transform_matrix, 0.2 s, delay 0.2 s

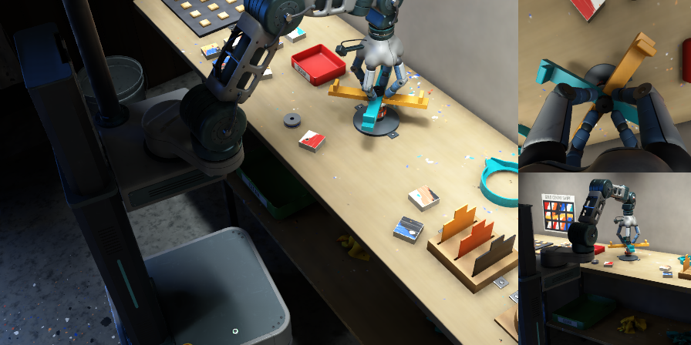R 573 -82 932, 0 0 -100, 82 58 0, 39, tips 0 -29 157, 29 0 157, 0 29 158, -29 0 157. Base. Camera -104 -1188 1961, 21 67 -71, 92 -38 -9
matrix: -0.576 0.818 0.003 0.573 0.818 0.576 -0.002 -0.082 -0.003 0.002 -1.000 0.932; gripper: 0.039; thumb: 0.000 -0.029 0.157; index: 0.029 0.000 0.157; middle: 0.000 0.029 0.158; ring: -0.029 0.000 0.157
base: 0.000 0.000 0.000

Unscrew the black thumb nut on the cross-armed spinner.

matrix: 0.346 0.938 0.009 0.573 0.938 -0.346 -0.001 -0.082 0.002 0.008 -1.000 0.931; index: 0.030 0.000 0.157; ring: -0.030 0.000 0.158
